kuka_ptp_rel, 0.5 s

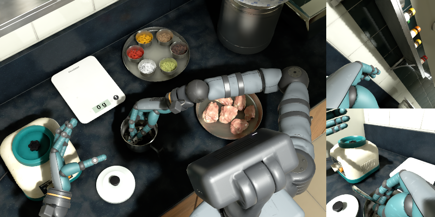R joints 84 49 -92 111 83 -30 50, 438 9 954, -20 60 -78, 91 41 8, 3, tips 15 38 124, 24 55 126, 7 55 125, -10 42 58, -22 41 52. L joints 8 21 23 118 103 -59 34, 424 161 1110, 8 -99 14, -97 -11 -23, 96, tips 15 12 123, 21 -106 124, 4 -106 125, -13 -107 122, -28 -104 102. Torso joints 695. Camera -75 298 2132, 39 -29 -87, -58 -81 1

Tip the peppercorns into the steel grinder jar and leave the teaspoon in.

R: PTP_REL {A1 0.03, A2 -1.05, A3 -0.90, A4 1.42, A5 -8.73, A6 -2.01, A7 5.36}
R: GRIP(0.0)
